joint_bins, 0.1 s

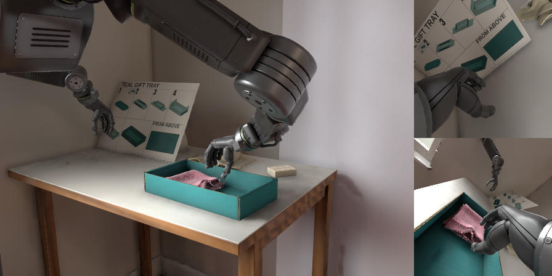R joints 28 54 -56 88 120 -45 -85, 446 -181 812, 6 34 -94, 20 92 34, 40, tips 12 13 105, 18 66 105, 3 66 105, -11 66 102, -23 68 92. L joints 49 63 -72 98 45 -50 47, 526 322 852, -9 0 -100, -100 0 9, 44, tips 13 -11 104, 17 -68 105, 3 -68 105, -11 -68 103, -24 -69 91. Torso joints 769. Base. Camera -332 -656 1082, 82 53 -20, 54 -84 -1

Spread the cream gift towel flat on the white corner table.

135 133 123 137 115 132 149 135 128 128 128 128 128 128 128 128 128 128 128 128 128 128 128 128 128 128 128 128 128 128 141 128 128 128 128 128 128 128 128 128 128 128 128 128 128 128 128 128 128 128
